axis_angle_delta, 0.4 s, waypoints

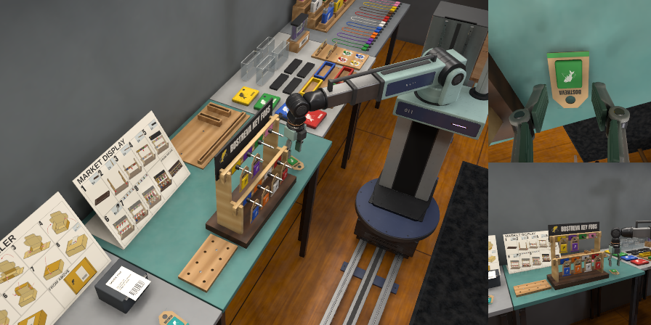R 532 -417 863, 0 0 -100, -94 33 0, 48. Base. Camera 1893 95 2148, -64 -35 -68, -48 88 0

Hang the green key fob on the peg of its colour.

position: 0.0 -0.2 -4.0; rotation: -0.34 0.62 0.71 0.7
base: 0.0 0.0 0.0
